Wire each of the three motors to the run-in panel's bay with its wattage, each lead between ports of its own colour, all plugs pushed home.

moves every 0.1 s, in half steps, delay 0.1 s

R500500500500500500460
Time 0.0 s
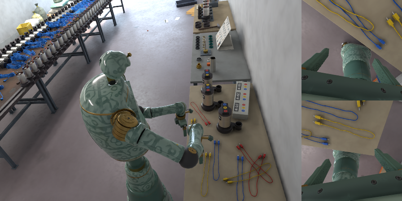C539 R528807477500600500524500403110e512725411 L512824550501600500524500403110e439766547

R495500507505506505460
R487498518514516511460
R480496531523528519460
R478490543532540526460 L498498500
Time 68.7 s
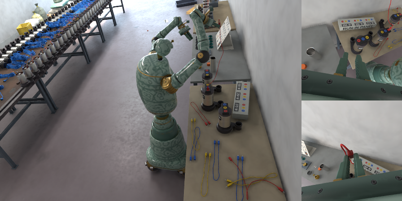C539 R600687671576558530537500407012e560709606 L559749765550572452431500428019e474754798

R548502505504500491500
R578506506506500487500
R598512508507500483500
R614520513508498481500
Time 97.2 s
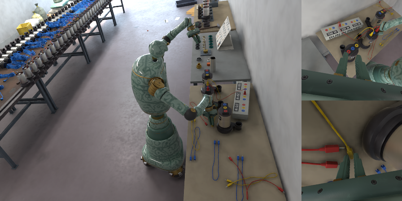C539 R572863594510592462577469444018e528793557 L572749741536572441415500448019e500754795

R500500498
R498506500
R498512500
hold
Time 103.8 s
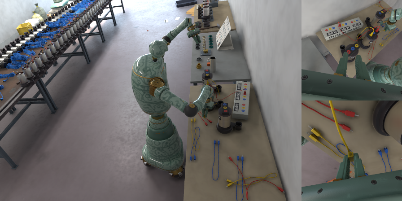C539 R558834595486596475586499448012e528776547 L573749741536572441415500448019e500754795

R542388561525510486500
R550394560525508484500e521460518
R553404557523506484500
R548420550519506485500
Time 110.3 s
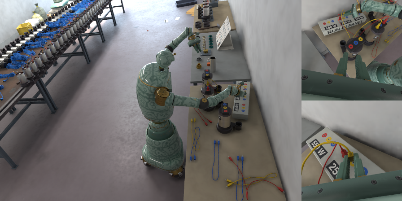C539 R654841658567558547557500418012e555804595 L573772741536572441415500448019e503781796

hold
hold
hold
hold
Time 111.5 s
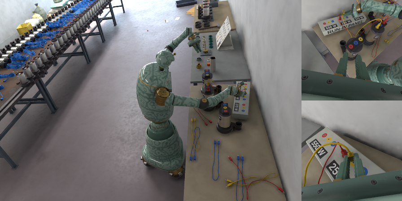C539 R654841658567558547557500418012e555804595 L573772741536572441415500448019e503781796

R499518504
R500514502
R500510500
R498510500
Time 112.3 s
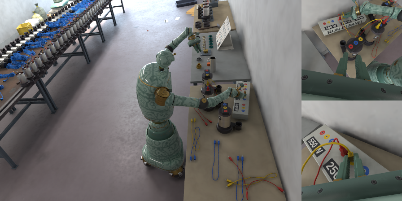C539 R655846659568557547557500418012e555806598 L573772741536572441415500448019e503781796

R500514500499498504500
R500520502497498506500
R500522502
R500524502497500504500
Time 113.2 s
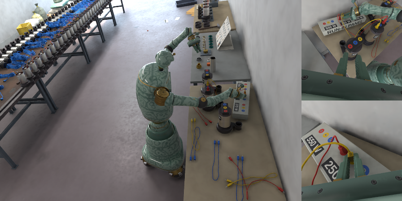C539 R655848659567558547558500418012e554806601 L572772741536572441415500448019e503780796

R498506500500500500500e502496490
R498504500
R498502500
hold
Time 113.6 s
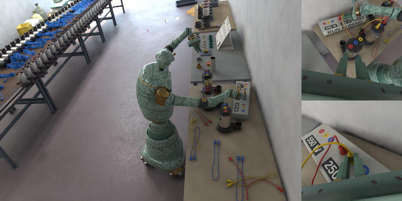C539 R655848659567557548558500418012e555806599 L573772741536572441415500448019e503780796

hold
R498502502500500500500
hold
hold
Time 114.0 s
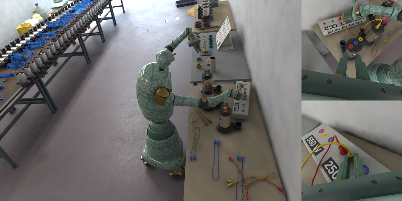C539 R655848659567557547558500418012e555806599 L573772741536572441415500448019e503780796

R502508500495500507500
R504514503492500513500
R504520503492500513500
R504524503
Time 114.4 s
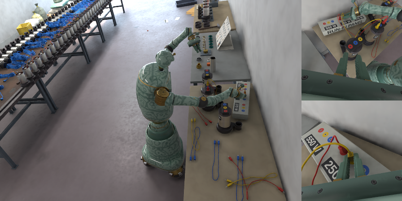C539 R655848659565560546558500418012e555805602 L572772741536572441415500448019e503780796

R504526503500500508500
R504526501507502505500
R502526500505502497500
R502522502498500489500
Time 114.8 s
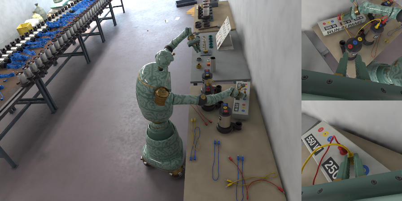C539 R655849659564561548558503419012e555804605 L572772741536572441415500448019e503780796

R501522504493500495500
R501522504488500500500
R503522505493500505500
R504520503501500506500
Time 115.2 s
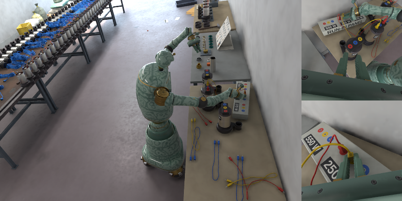C539 R655849659567558546557498418012e555806601 L572772741536572441415500448019e503780796

R502514502504500503500
R500506500502500498500
R500502500
R498498502502500498500
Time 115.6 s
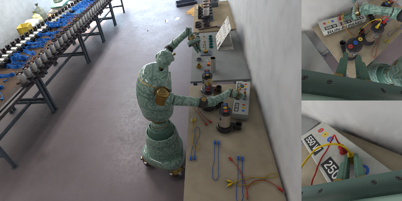C539 R655849659567558547558500418012e555806600 L572772741536572441415500448019e503781796

hold
hold
hold
hold
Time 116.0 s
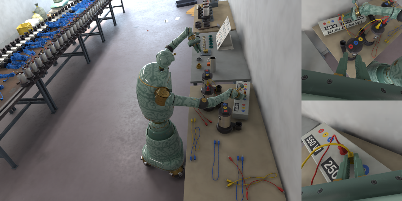C539 R655849659567557547558500418012e555806599 L573772741536572441415500448019e503780796

R498498502500500500510
R498498502500500500508
hold
hold
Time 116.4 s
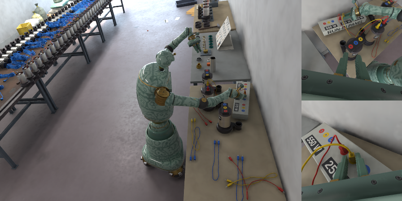C539 R654848659567557547558500418020e555806599 L573772741536572441415500448019e503780796

R495496493497500504500
R484490487492500511500
R473478481487500518500
R468462476483500525500
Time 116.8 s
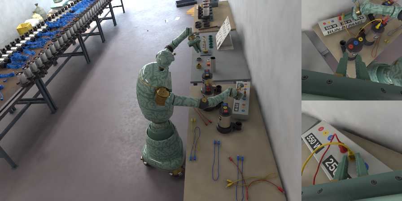C539 R652846657563564544557500418020e555804595 L573772741536572441415500448019e503780796

R466442475480500529500
R467422471480502529500e514428490
R466424455482510529500
R465440426482524531500
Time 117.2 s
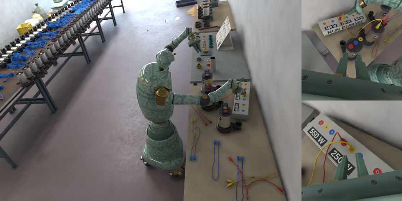C539 R646834652551579534556500417020e557794592 L573772741536572440415500448019e503780796

R465464402484538532500
R468482388486546530500
R467494384491548529500
R463500383493548529500
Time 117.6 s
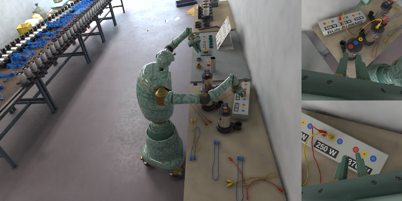C539 R639828630538592512531500405020e557785585 L573772741536572440415500448019e503780796

R461502383494548529500e488478455
R459504382498550530500
R456504386501550529500
R453508390503550529500
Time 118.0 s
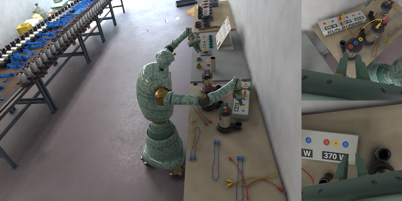C539 R629828603518598499490501400020e554780572 L573772741536572441415500448019e503781796

R450508395505550527500
R448510399507550528500
R447512405509550526500
R444514410514552525500
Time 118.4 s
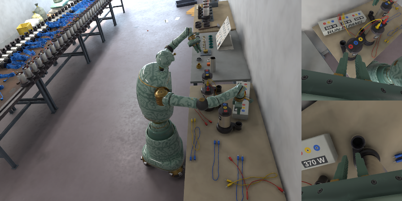C539 R620830584500600500459500409020e551780565 L573772741536572441415500448019e503780796

R440516416516550523500
R439518422516550521500
R438520429519550520500
R435522435521548518500
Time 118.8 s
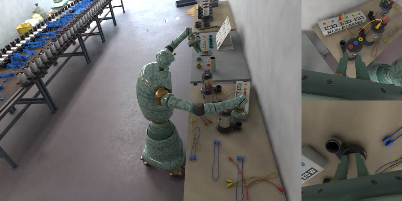C539 R607834566487598515428501430020e544781553 L573772741536572441415500448019e503781796

R432524439521548516500
R431526442522548514500
R428530448524548513500
R428534452527548509500
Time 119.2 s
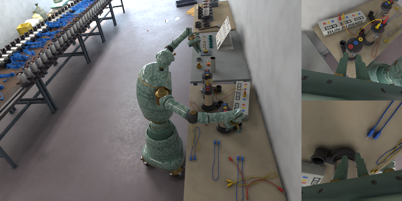C539 R593840553485592536408500461020e531785540 L573772741536572440415500448019e503780796

R425538454527550507500
R425542455526548505500
R426542460524544502500
R433538465522540500500
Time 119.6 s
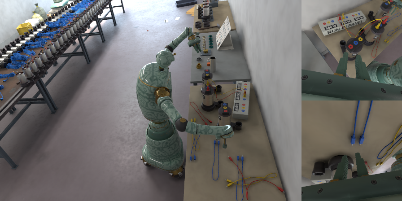C539 R577849543498582557400500496020e511788528 L573772741536572440415500448019e503781796

R448532472519532497500
R461524479514524499500
R476514487508516500500
hold
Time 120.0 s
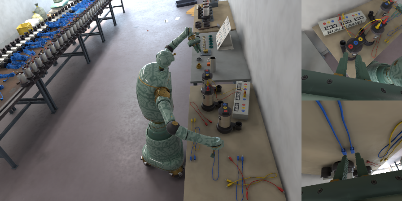C539 R566855538513574566402500520020e495788523 L573772741536572441415500448019e503781796

hold
R500500500
hold
R501502506502500498500
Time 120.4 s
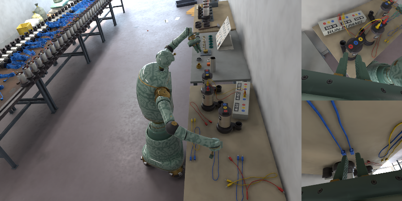C539 R566855537513574566402500520020e495788523 L573772741536572441415500448019e503780796

R505506517509500498500e502524502
R506510523513500498500e501540504
R507518530519500497500e496554509
R511522539523502494500e499566514
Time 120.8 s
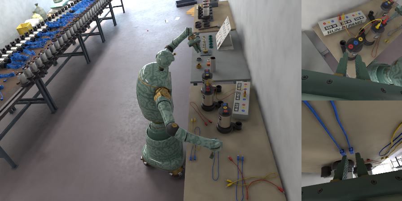C539 R567857541514569571402500520020e495792523 L573772741536572441415500448019e503781796

R509526540521502494500e501564514
R508528534517502495500e501554516
R505524525511502498500e502540513
R503520517e500526508
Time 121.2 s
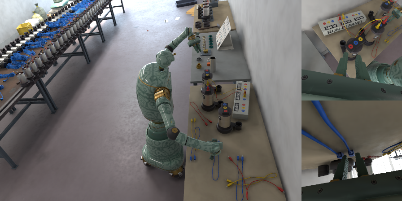C539 R569863549517558580402500521020e495805526 L573772741536572441415500448019e503780796

R502512511
hold
R499504504
R499504504500500500480
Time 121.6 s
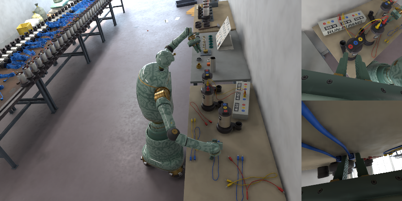C539 R570865550518557580402500522020e495809528 L573772741536572441415500448019e503781796

hold
hold
hold
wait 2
R499482504
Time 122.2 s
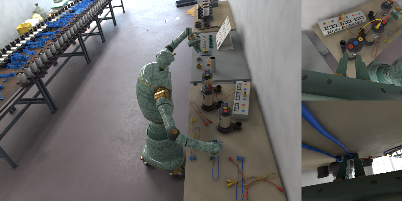C539 R570865551518557580402500522012e495809528 L573772741536572441415500448019e503781796

R497460507496496501500e487482492
R486438520487488502500e483462485
R475432538477478504500
R466438553467470502500
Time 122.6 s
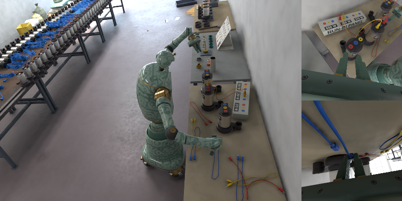C539 R568855554512563577401500516012e492804526 L573772741536572441415500448019e503781796

R462446562463464501500
R463446566461460501500
R471442568462458499500
R479438567462458495500
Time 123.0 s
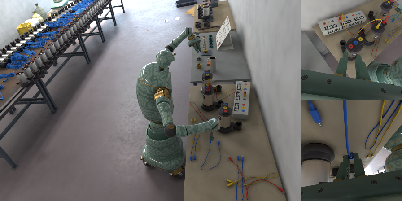C539 R560843567494582557401500489012e492794523 L573772741536572441415500448019e503781796

R486434566463458491500
R492430566466458488500
R499426569468456486500e590488529
R505422572468454484500e598456532
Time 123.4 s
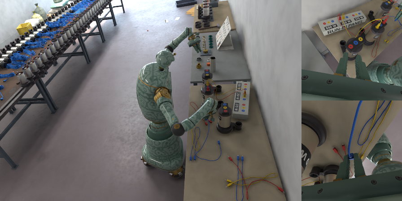C539 R558829582487595529409501458012e504797526 L573772741536572441415500448019e503781796

R506420574471454480500e595428538
R510416577475456479500e587408545
R511414581478456478500e580396553 L498498500
R512414586478454474500e568384563
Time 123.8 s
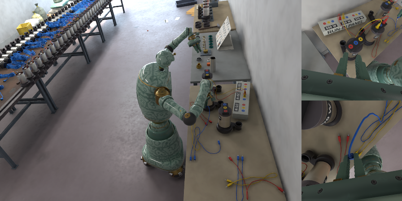C539 R559812598495600505429500430012e524783535 L573772741536572441415500448019e503780796

R516416588481454472500e554380573
R517420593483454470500e538386578
R519426597485454469500e527396582
R520438601490454468500e529430585
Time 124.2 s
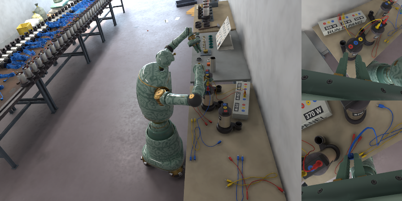C539 R563795618517598491457499410012e537758551 L573772741536572441415500448019e503780796

R523450606492454466500
R522464610494456464500
R522482610497458463500
R522504598500464467500e542530571
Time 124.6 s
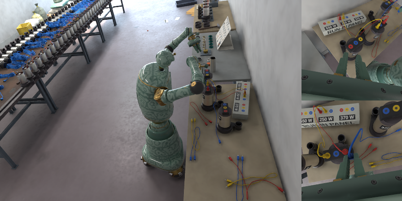C539 R568786643547588495492499400012e546747574 L573772741536572441415500448019e503780796

R522522577503472474500e541552550
R523542543503484484500
R521554516
R516552503502498498500
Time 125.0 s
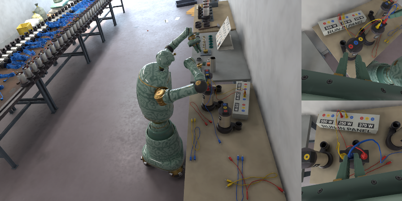C539 R572792654557582502505499400012e551754581 L573772741536572441415500448019e503781796

R512542500
R506524499
hold
hold
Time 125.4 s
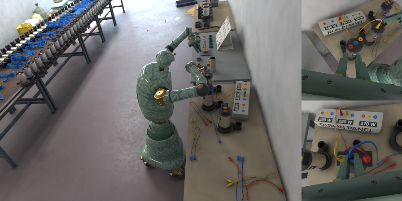C539 R575800654557582503506500400012e554762581 L573772741536572441415500448019e503781796

hold
hold
hold
R500498500
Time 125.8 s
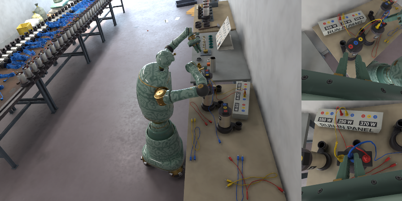C539 R575800654557582503506500400012e554762581 L573772741536572441415500448019e503781796

hold
hold
hold
hold
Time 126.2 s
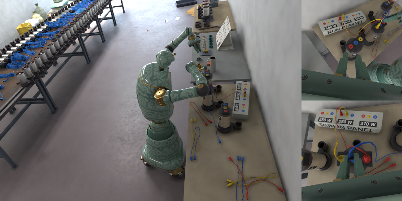C539 R575800654557582503506500400012e554762581 L573772741536572441415500448019e503781796

hold
hold
hold
hold
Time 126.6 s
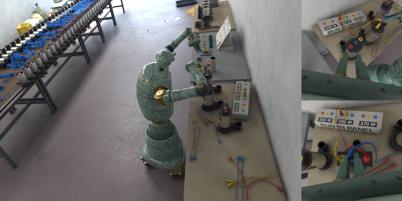C539 R575800654557582503506500400012e554762581 L573772741536572441415500448019e503781796

R496510497e502512498
R494522497e504520499
R496522497e504520499
R498516500
